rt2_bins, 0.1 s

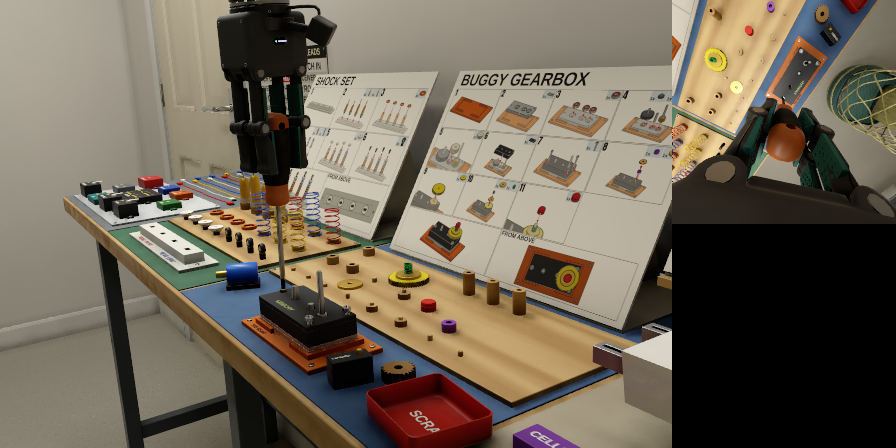R 727 -19 194, 1 1 -100, -100 7 -1, 30. Camera 213 -556 291, 73 64 -24, 65 -76 -6

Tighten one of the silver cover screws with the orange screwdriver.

0 129 128 129 128 127 167 207
